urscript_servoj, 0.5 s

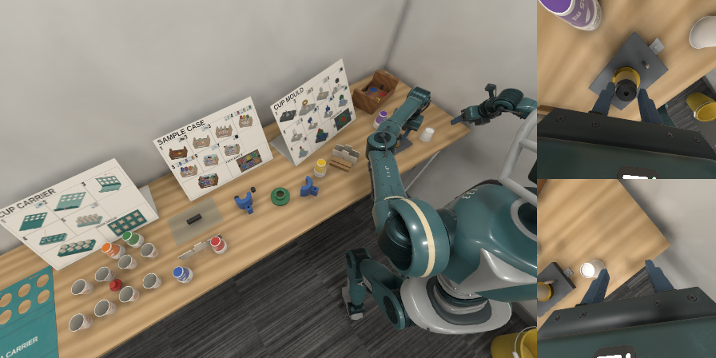R joints 78 55 -81 96 -115 72 45, 570 -300 114, 42 -2 -90, -4 -100 1, 63. L joints 81 -7 -83 41 -102 89 13, 566 -39 74, -1 0 -100, -58 -82 0, 42. Torso joints 366. Base. Camera -109 512 936, 52 3 -85, -8 -99 -8
servoj([1.3616, 0.9651, -1.4085, 1.6728, -2.0012, 1.2571, 0.7830]) # right
rq_move(108) # right
servoj([1.4107, -0.1284, -1.4496, 0.7141, -1.7776, 1.5470, 0.2217]) # left
rq_move(158) # left
set_torso([0.366])
set_base([0.000, 0.000, 0.0000])

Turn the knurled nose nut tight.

servoj([1.3972, -0.1222, -1.4193, 0.7299, -1.8093, 1.5563, 1.2935]) # left
set_base([0.000, 0.000, 0.0001])
